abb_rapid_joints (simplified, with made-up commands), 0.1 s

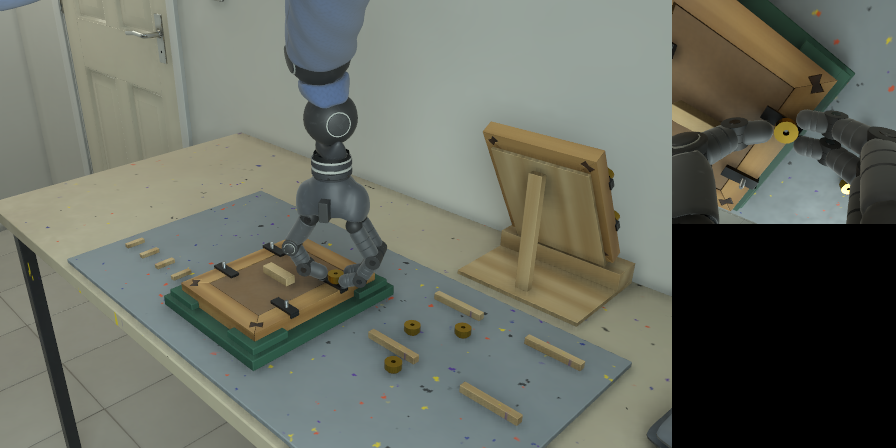R joints 109 32 -133 101 -55 9 -146, 776 -239 62, 1 0 -100, 52 -85 1, 22, tips 0 -23 159, 15 22 161, -15 22 160. Torso joints 719. Base. Camera 154 -921 614, 61 66 -44, 73 -68 -1
MoveAbsJ [108.9,32.4,-133.3,101.2,-55.2,8.9,-145.6], v10, fine, tool0;
g_MoveTo 22.4;
Set_thumb [0.0,-23.2,158.9];
Set_index [15.2,21.8,160.6];
Set_middle [-15.2,21.6,160.2];
Set_torso [718.7];
Set_base [0.0,0.0,0.0];

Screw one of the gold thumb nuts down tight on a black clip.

MoveAbsJ [109.2,32.2,-133.9,101.2,-54.5,9.3,-150.7], v30, fine, tool0;
g_MoveTo 22.3;
Set_thumb [0.0,-22.4,158.8];
Set_index [15.2,21.9,160.5];
Set_middle [-15.2,21.3,160.2];
